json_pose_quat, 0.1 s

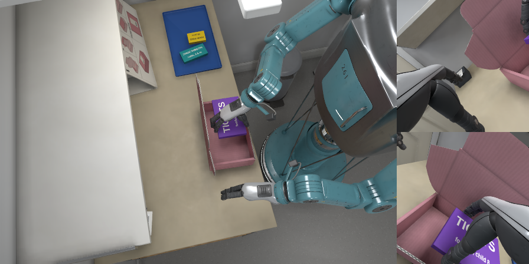R 470 -23 118, 0 15 -99, 100 -7 -1, 95, tips 15 -11 123, 21 99 125, 4 100 125. L 497 219 143, 34 -6 -94, -93 16 -34, 96, tips 15 12 123, 21 -106 124, 4 -106 125. Base. Camera 641 353 1135, -5 -35 -94, -98 21 -2
{"right": {"position": [0.470, -0.023, 0.118], "rotation": [0.054, -0.730, -0.679, -0.052], "gripper": 0.095, "thumb": [0.015, -0.011, 0.123], "index": [0.021, 0.099, 0.125], "middle": [0.004, 0.100, 0.125]}, "left": {"position": [0.497, 0.219, 0.143], "rotation": [0.112, -0.633, 0.754, -0.131], "gripper": 0.096, "thumb": [0.015, 0.012, 0.123], "index": [0.021, -0.106, 0.124], "middle": [0.004, -0.106, 0.125]}, "base": [0.000, 0.000, 0.000]}

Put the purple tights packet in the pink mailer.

{"right": {"position": [0.476, 0.003, 0.085], "rotation": [0.042, -0.725, -0.686, -0.043], "gripper": 0.080, "thumb": [0.015, 0.003, 0.126], "index": [0.020, 0.090, 0.126], "middle": [0.004, 0.094, 0.125]}, "left": {"rotation": [0.112, -0.633, 0.754, -0.132], "middle": [0.005, -0.106, 0.125]}}
